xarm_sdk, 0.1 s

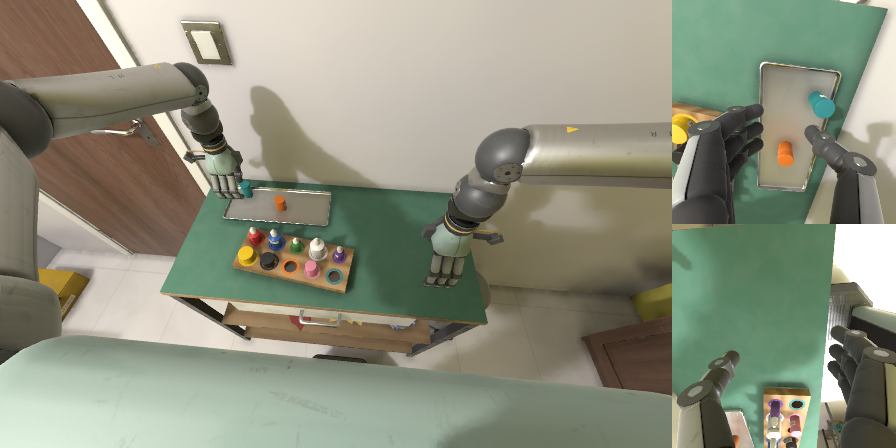R 415 -205 941, -1 0 -100, -100 0 1, 105, tips 0 -62 145, 23 60 147, 0 60 147, -23 60 147. L 619 355 919, 0 -2 -100, 100 3 0, 48, tips 0 34 145, 23 -32 146, 0 -32 147, -23 -32 146. Base. Head 5 56. Camera 127 7 1492, 55 5 -83, 9 -100 0
right.set_servo_cartesian([415.2, -204.8, 941.1, 179.1, -0.1, -89.9])
right.set_gripper_position(707)
right.move_thumb(0.0, -62.2, 145.3)
right.move_index(23.0, 60.2, 146.8)
right.move_middle(0.0, 60.4, 147.0)
right.move_ring(-23.0, 60.5, 146.9)
left.set_servo_cartesian([619.0, 355.1, 919.3, 180.0, 0.9, 91.9])
left.set_gripper_position(321)
left.move_thumb(0.0, 33.5, 145.2)
left.move_index(23.0, -31.7, 146.4)
left.move_middle(0.0, -31.9, 146.8)
left.move_ring(-23.0, -31.7, 146.4)
base.move(0.0, 0.0, 0.0)
head.move(5.1, 56.0)

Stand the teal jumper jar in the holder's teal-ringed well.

right.set_servo_cartesian([414.9, -204.7, 941.3, 179.1, 0.0, -89.9])
right.set_gripper_position(712)
right.move_thumb(0.0, -61.9, 145.2)
right.move_index(23.0, 60.0, 146.7)
right.move_middle(0.0, 60.1, 146.9)
right.move_ring(-23.0, 60.2, 146.8)
left.set_servo_cartesian([655.1, 363.7, 913.1, 179.5, 0.4, 98.4])
left.set_gripper_position(314)
left.move_thumb(0.0, 33.2, 145.2)
left.move_index(23.0, -31.4, 146.4)
left.move_middle(0.0, -30.9, 146.8)
left.move_ring(-23.0, -32.2, 146.5)
base.move(0.1, 0.0, 0.0)
